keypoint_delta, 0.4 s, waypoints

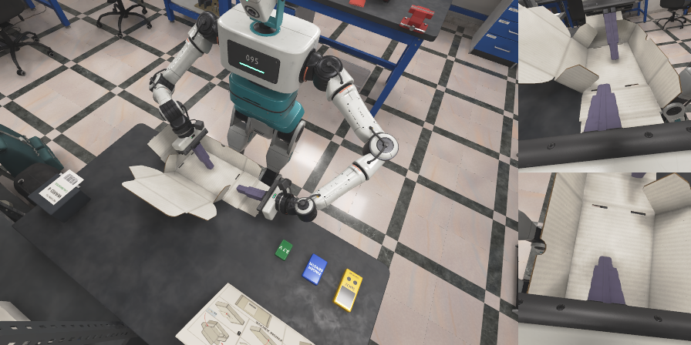R -149 828 531, 41 88 -25, -51 -1 -86, 0. L -20 798 413, -79 41 46, 51 1 86, 0. Base. Camera 847, 5 85 52, 100 -6 0

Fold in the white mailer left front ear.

R500511500500500504495500496 L585515542501499500501500501 B500500500
